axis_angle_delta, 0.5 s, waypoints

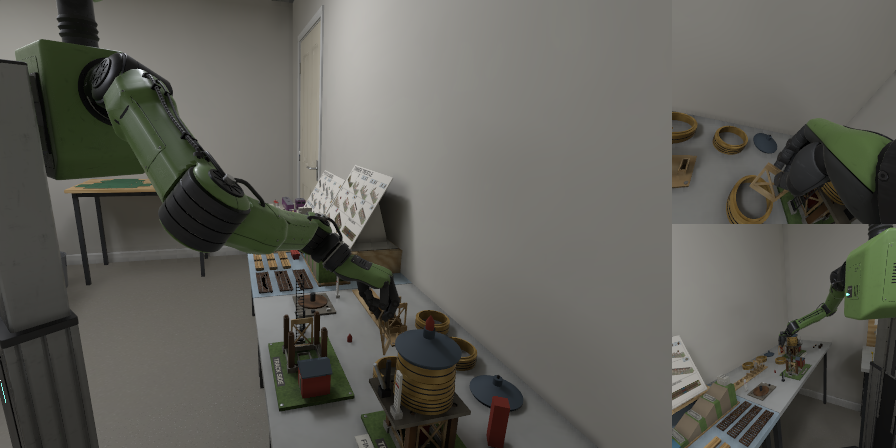R 361 -541 154, 16 -21 -96, 33 -91 26, 0, tips 15 39 124, 23 54 125, 6 54 125, -10 38 59. Base. Camera -235 -897 524, 75 61 -26, 64 -77 3

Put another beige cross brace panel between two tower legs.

position: -1.8 9.8 -3.1; rotation: 0.22 0.16 0.96 32.0; thumb: 0.1 1.0 -0.4; index: -0.1 -0.4 -0.1; middle: 0.0 -0.5 -0.2; ring: 0.0 0.1 -0.1
base: 0.0 0.0 0.0
